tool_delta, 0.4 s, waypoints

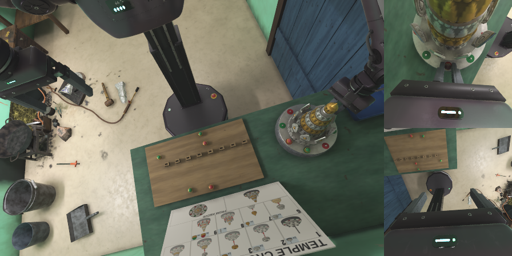R -357 322 198, 0 100 0, -97 0 -24, 110. L 362 711 270, -28 94 -20, -57 0 82, 16. Base. Camera 778, -18 93 32, 98 19 0

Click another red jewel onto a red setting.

R499501500 L497501511500500500484 B500500500
